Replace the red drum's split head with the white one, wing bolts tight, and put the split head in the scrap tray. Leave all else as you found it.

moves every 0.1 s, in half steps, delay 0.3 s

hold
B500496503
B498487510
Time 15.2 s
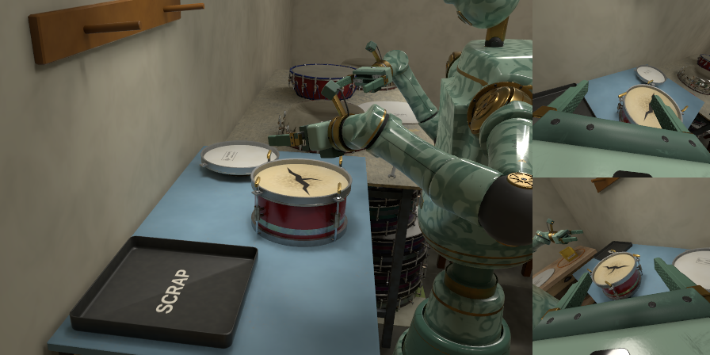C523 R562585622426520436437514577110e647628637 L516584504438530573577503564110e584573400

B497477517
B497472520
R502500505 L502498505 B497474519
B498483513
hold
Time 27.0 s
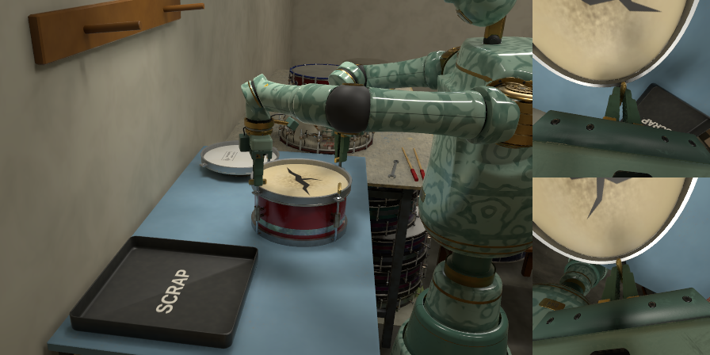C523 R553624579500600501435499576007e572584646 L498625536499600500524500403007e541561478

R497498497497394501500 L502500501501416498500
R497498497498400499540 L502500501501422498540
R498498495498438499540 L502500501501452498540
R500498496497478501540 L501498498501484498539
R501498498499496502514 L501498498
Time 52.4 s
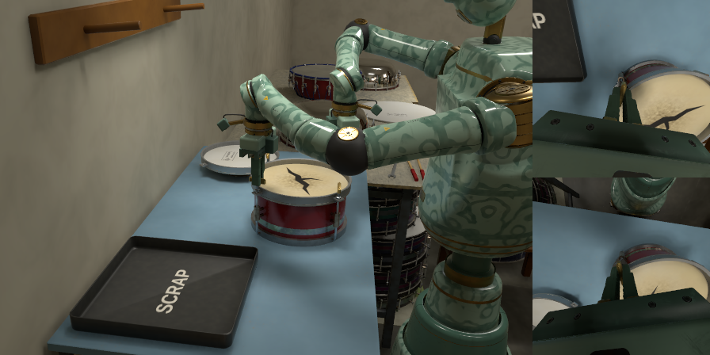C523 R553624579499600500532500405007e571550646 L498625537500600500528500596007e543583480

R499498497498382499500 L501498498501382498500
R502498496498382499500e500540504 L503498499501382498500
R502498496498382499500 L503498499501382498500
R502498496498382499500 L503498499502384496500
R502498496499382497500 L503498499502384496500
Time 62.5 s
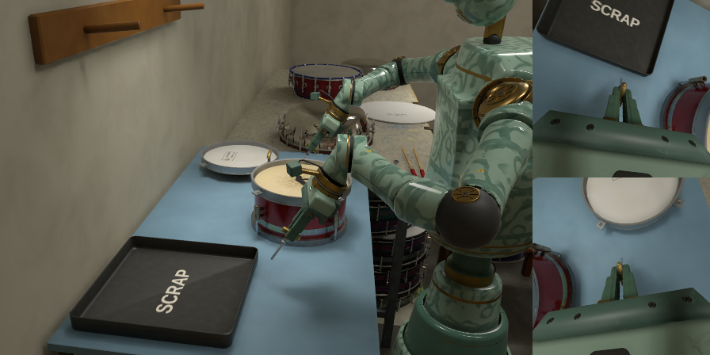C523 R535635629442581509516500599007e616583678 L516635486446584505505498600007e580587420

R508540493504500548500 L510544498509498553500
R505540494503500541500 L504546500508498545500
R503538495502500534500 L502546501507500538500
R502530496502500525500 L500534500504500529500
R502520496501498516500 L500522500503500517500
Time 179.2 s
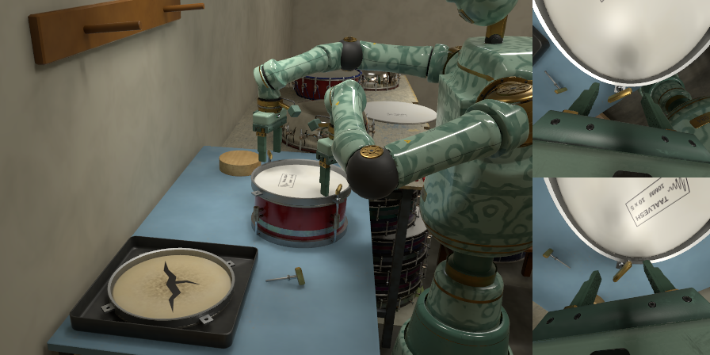C523 R505624585500600499462499408075e562562629 L546625529501600501579499561075e550584457

R500498500497384501500 L502498501498382499500
R500500500497382501500 L502498501498382499500
R502500501497382501500 L502498501499384497500
R501500498499382502500 L500498500499384497500e498472499
R501498498499384502500 L501498498498384499500
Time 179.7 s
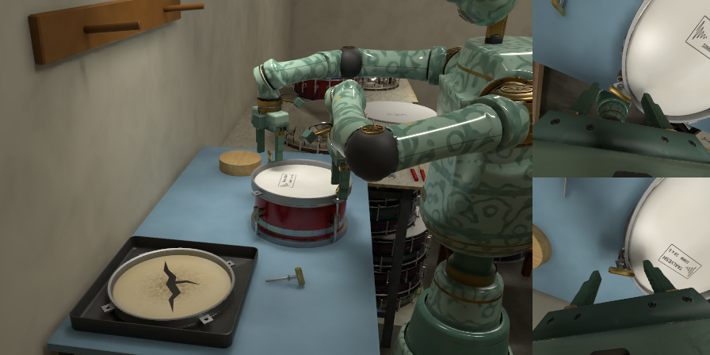C523 R504624585500600499566499425075e562568629 L546625528500600501481500598075e548574456

R500498500499384502500 L503500499498382499500
R500500500498382499500 L502500501498382499500
R500500500498382499500 L502498501499384497500
R500498500497384501500 L500498500499384497500
R503498499499384502500 L500498500499382497500e501470503
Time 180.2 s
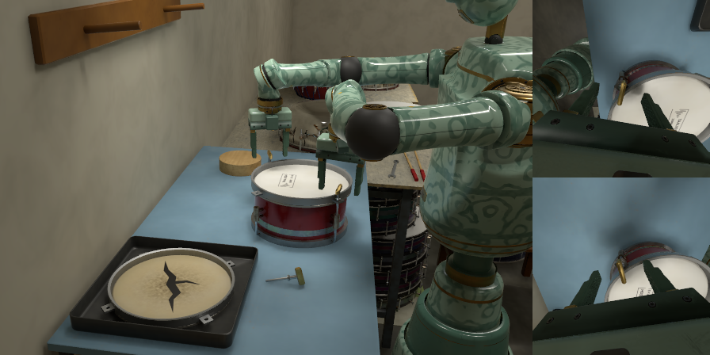C523 R504624585500600499597500526075e562574629 L546625528500600501403500526075e548565456

R502498501499382502500 L502498501498382499500
R500500500497382501500 L503500499498384499500
R500500500497382501500 L503500499499384497500
R500500500499384502500 L502498501499384497500
R500498500499384502500 L500498500498382499500e502470510
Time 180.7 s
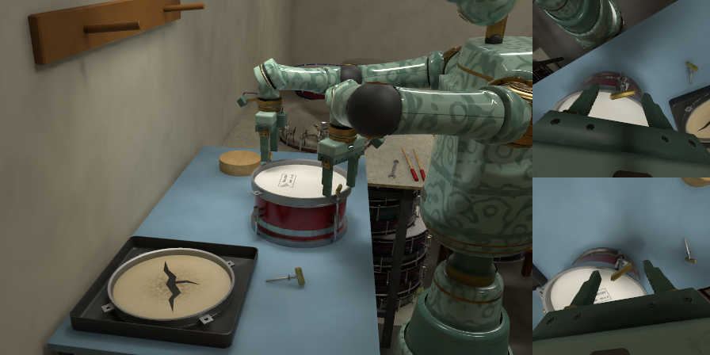C523 R505624585501600499509501600075e563582626 L546625528500600500442501418075e548554458

R500498500497382501500 L500498500498382499500
R501500498498390499500 L502498501500392500500
R500500500500432500500 L502498501500432500500
R502500501
hold
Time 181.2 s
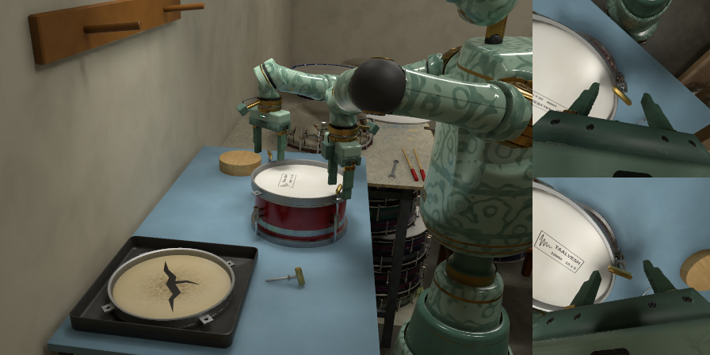C523 R504624585500600499421501561075e563586624 L546625528501600500537500407075e548547460

hold
R503498499 L499500497
R505498498500500500460 L499500497500500500460
R504498500500500500460 L499500497500500500460
R502500501500500500460 L501498498500500500460
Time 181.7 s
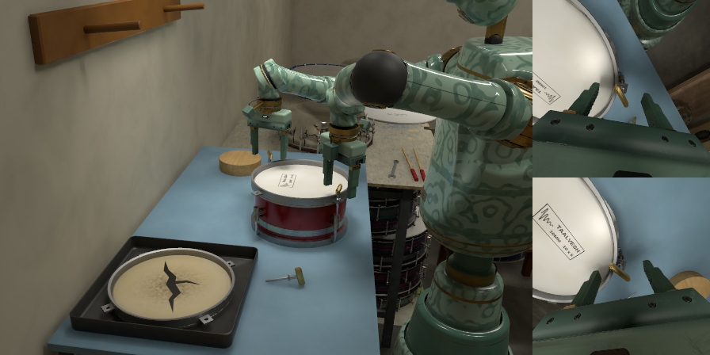C523 R505624585501600499411501545075e564588623 L546625528501600501555500416075e549544460

R502500501500500500465 L501498498500500500466
hold
hold
R503498499500506500500 L500500500500506500500
R503500499500542500500 L500500500500538500500
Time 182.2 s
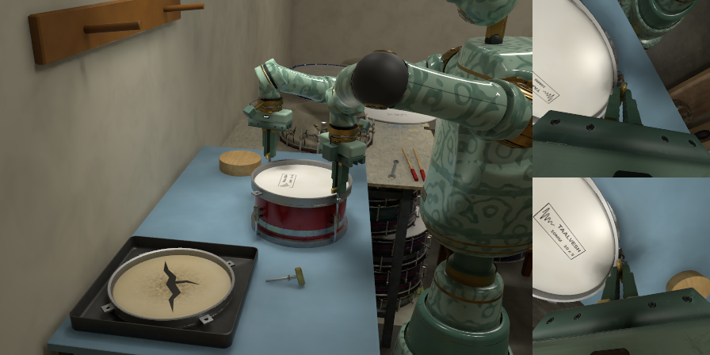C523 R505624585500600499411500545007e564588624 L546625528501600501555500416007e549544460

R503500499500582500500 L500500500502572501500
R503500499501600498500 L499500502502588501500
R503500499501604498500 L499500502502592501500
R503500499501604498500 L501500503504590502500
R503500499501604498500 L501500503504590502500
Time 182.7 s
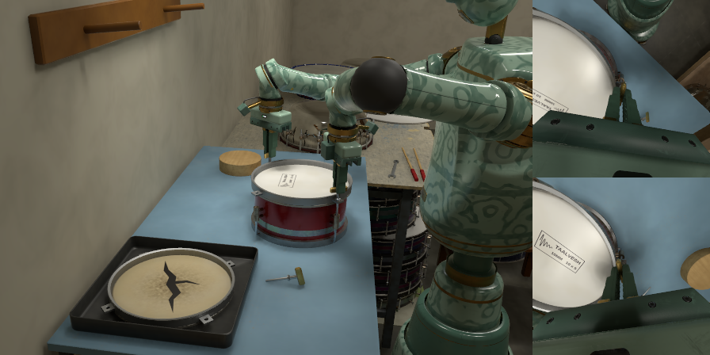C523 R505624585500600499436500577007e564586625 L546625528501600500521500402007e549547459

R503500499501604498500 L499500502504592502500
R503500499502602496500 L501500503504592502500e499532488
R503500499502602496500 L501500503504590502500
R503500499501602498500 L501500503504590502500
R503500499501604498500 L501498503504592502500
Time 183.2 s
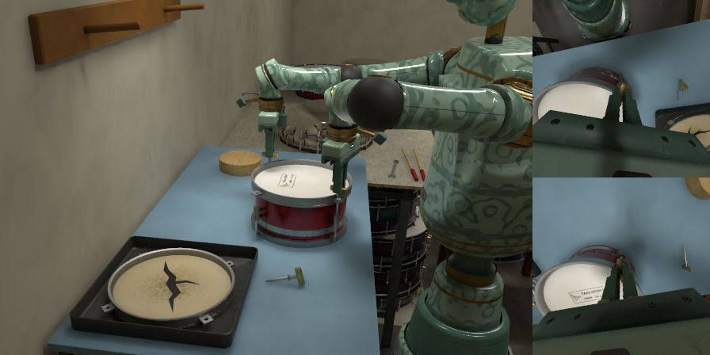C523 R505624585499600499528501596007e563581628 L546625528501600500440501420007e548553457

R503500499501600498500 L501498503505590503500
R503500499501586498500 L501498503505580503500
R503500499501568498500 L501498503504566500500
R504500500501548498500 L501498503503548499500e501522498
R503500499501532498500 L501498503503532499500
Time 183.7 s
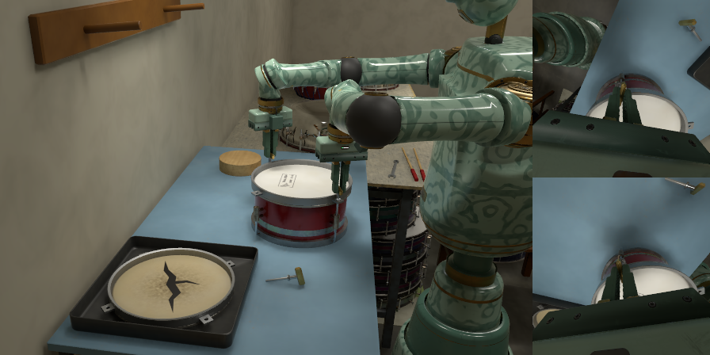C523 R505624585500600499594501534007e563575629 L546625528500600500400500491007e548560456

R503500499501524498500 L501498503502524501500
R503500499501522498500 L501498503502522501500
R503500499501522498500 L501498503503524499500
R503500497501522498500 L501498503503524499500
R503500499501518498500 L501498503503518499500
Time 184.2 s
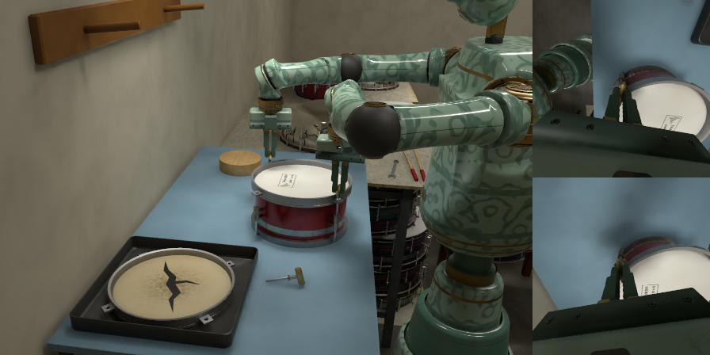C523 R505624585500600499600500497007e562573630 L546625528500600500404500527007e548564456

R503500499501512498500 L501498503503512499500
R503500499501508498500 L501498503502508501500
R503500499503508499500 L501498503502508501500
R503500499503508499500 L501498503503510499500
R503500499501508498500 L501498503503510499500
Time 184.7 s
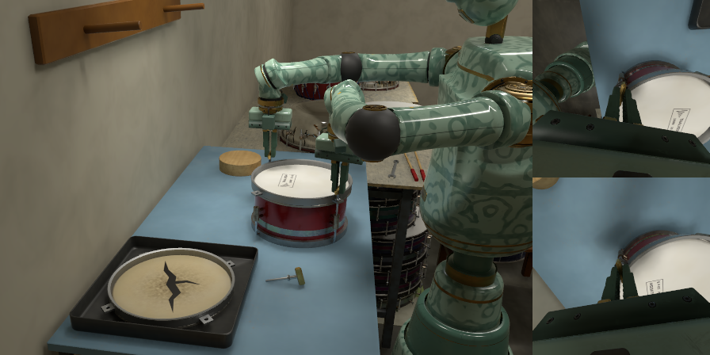C523 R505624585500600499598500482007e562572630 L546625528500600500409501542007e548566455

R503500499501508498500 L501498503503510499500
R503500499501510498500 L503498503502508501500
R503500499501510498500 L503498503502508501500
R503500499501508498500 L503498503503510499500
R503500499500508500500 L503498503503510499500
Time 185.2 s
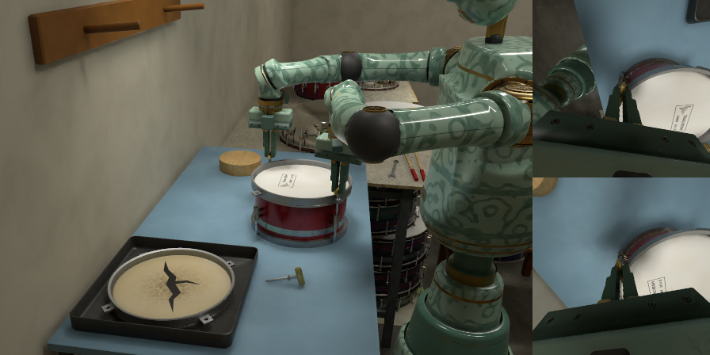C523 R505624585500600499597500476007e562571630 L546625528501600500412501548007e548566455

R503500499500510500500 L503498503503510499500
R500498500500498500500 L502498501500498500500
hold
hold
hold
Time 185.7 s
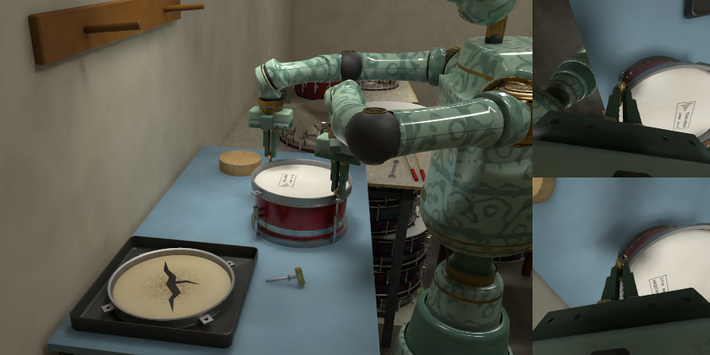C523 R505624585500600499596500471007e562571630 L546625528500600500414500552007e548567455

hold
R500498500500510500500
R500498500500518500500
R500498500500524500500
R502498501500494500500 L500500500500500500500
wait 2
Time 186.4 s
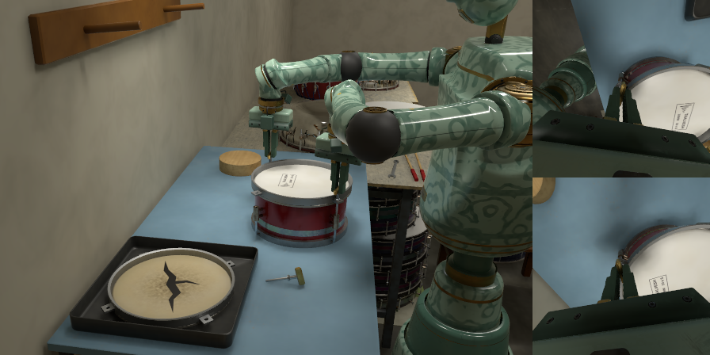C523 R505624585500600499595500468008e562571630 L546625528500600500413500550007e548566455

hold
hold
R500498500500504500540 L502500501500500500540
R500498500500504500540 L502500501500500500540
R500500500500502500540 L502498501500502500540
R503500499500500500513 L501498498500500500514
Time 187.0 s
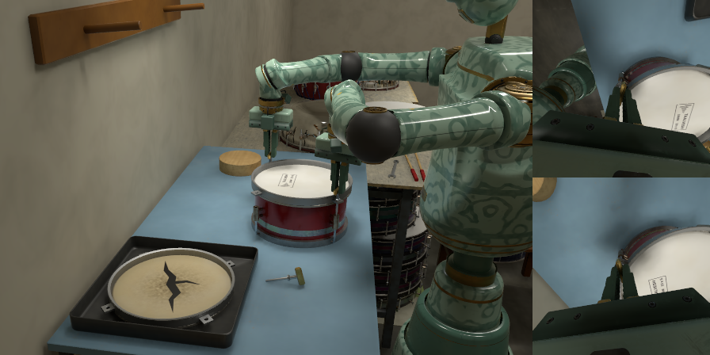C523 R505624585499600500596500472007e562571630 L546625527500600500413500550007e548566455

L501500498500500500500
hold
R500494500 L502494501
R499482502 L502482501
R504468506500496500500 L498470495499504502500
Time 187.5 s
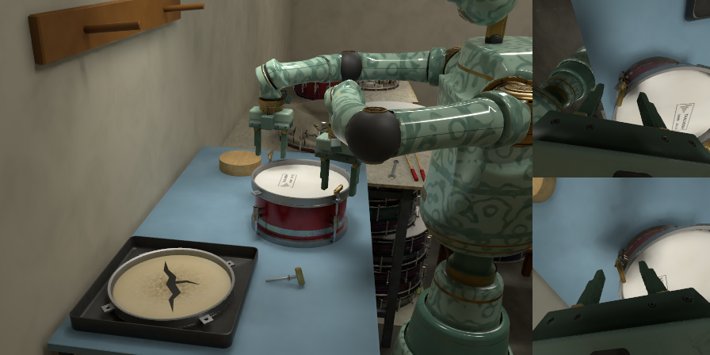C523 R505624585499600500596500471060e562571630 L546625527500600500413500550060e548566455

R509458519502484501500 L490460484499510502500
R514460537503468503500 L478460468500520504500
R522476557504452506500 L463472447498534508500
R527488570504438506500 L452484432498546510500
R530494578504432506500 L447490425498550510500
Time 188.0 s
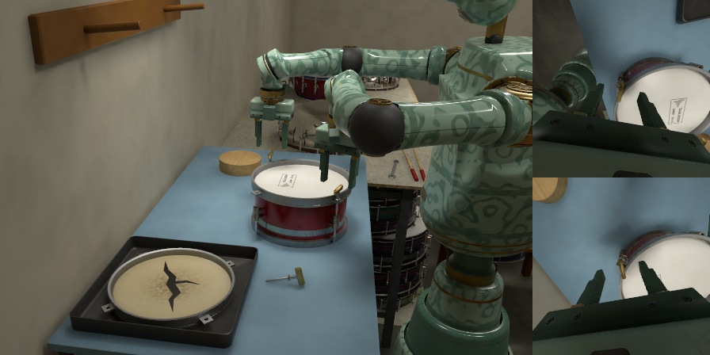C523 R506616588499600500598502479060e563568632 L544618525499600500416499555060e549562454

R532496579506430507500 L445496424497552512500
R533500577507430508500 L447502425495552515500
R535508571511432510495 L454512432493550519494
R542522561516436514500 L463528443494546523500
R547538551519438520494 L469542453493542530494
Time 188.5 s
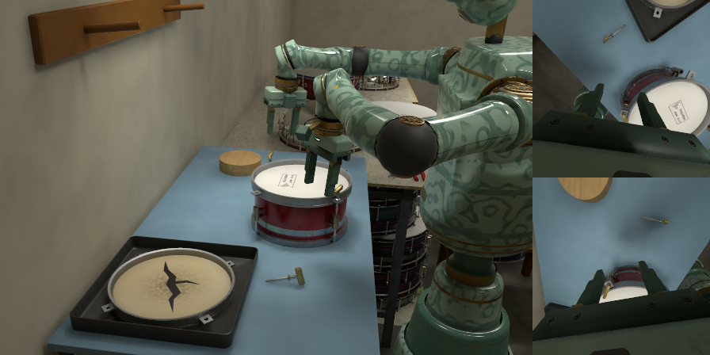C523 R514614608490599502592508538060e573571650 L530615506490599501448494585060e557565438

R551550541521440525500 L475550460491540533500
R554554536523442526494 L479554464490540535495
R555554534523442526500 L480552467492538536500
R551550528523448531497 L485548471493532539500
R545544521521460536500 L495542478496524542500
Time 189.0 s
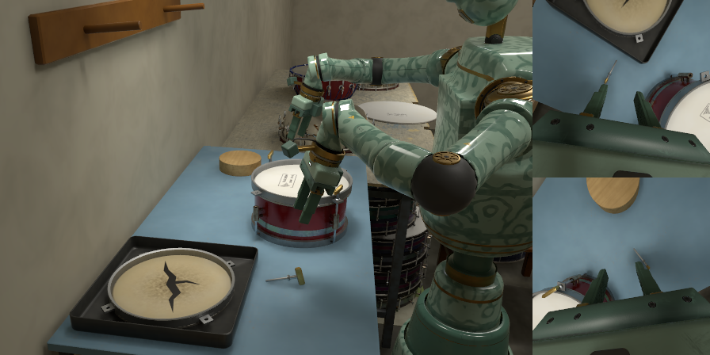C523 R527625623466594509547509588043e596583669 L520627491464593502493495600043e572577424

R538538513516474541500 L506536487500516547500
R529530505514488546500 L516528494504508548500
R522524499510498551500 L522524499508502550497
R521520498507500552500 L524524500510500551500
R521522498506500554500 L523526502510500551500
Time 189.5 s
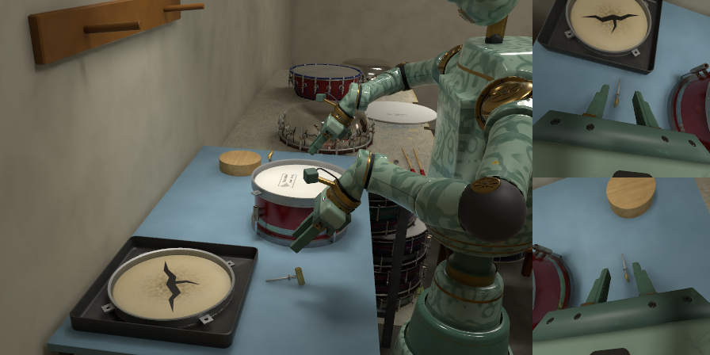C523 R538636628433574510515500599040e621588678 L519637485431572508513501599043e587582416

R518526499507502552500 L522530501509500548500
R514528498506502545500 L517530501507502541500
R508522497505500533500 L513524501506502529500
R504514500503500521500 L507516503505500518500
R502506501502500510500 L504508502503500508500
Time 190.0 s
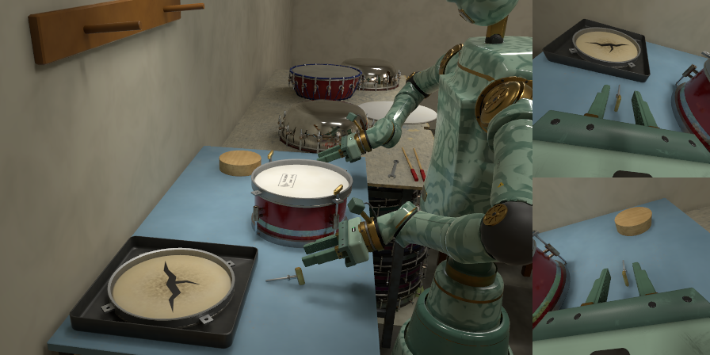C523 R543643628409540514515500599040e630594677 L524644484409539512513501599040e594590415

R500502500 L502502501
hold
hold
hold
R497508503 L497508501
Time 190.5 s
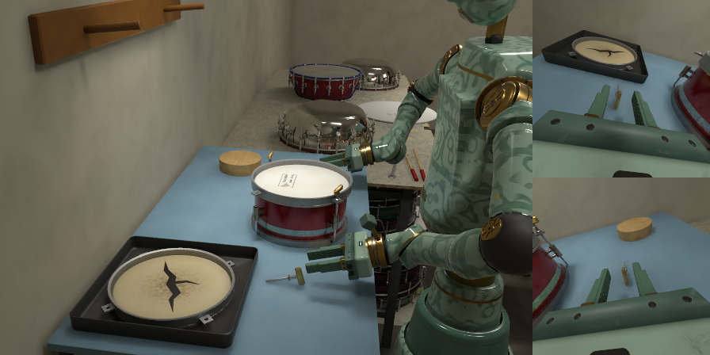C523 R544646627405528514514500599040e632599675 L526647484405527513514500599040e596595417

R492518503 L493518501500498500500
R486528502500498500500 L488530501498496499500
R481532502 L485534504498496499500
R480530504 L483530503
R483524503 L484524501500498500500
R488516501 L488516501
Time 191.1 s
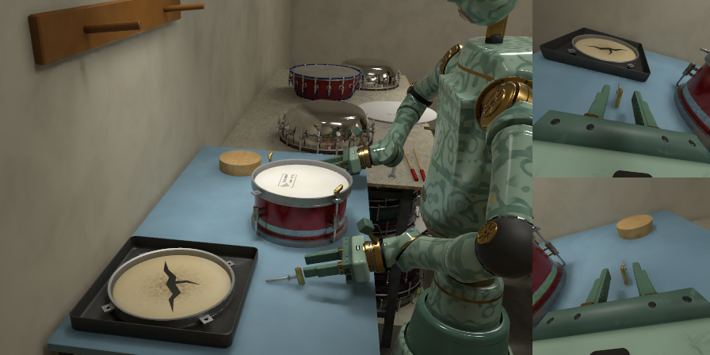C523 R542651628405528513514500599040e631602673 L524652485405528511512501599040e594600420

R493510501 L493508501
L496504500
R500500500
hold
R500500500500498500460 L502498501500500500460
